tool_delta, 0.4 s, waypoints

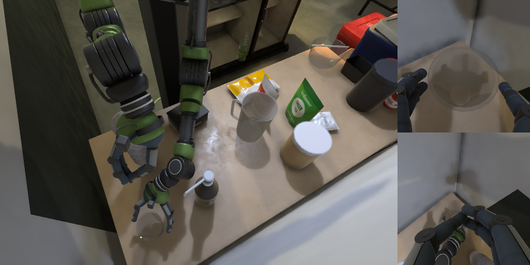R -143 436 140, -30 76 -58, -95 -20 23, 0, tips 0 -3 145, 12 5 146, -12 5 146. L -159 810 88, -17 64 -75, -97 0 22, 114, tips 0 66 146, 12 -66 147, -12 -66 147. Camera 1662, 1 87 49, 100 -1 0

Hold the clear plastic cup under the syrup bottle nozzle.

R500500500500501499500t500501499i500498499m500498499 L495499521500500501493t500497501i500503501m500503501
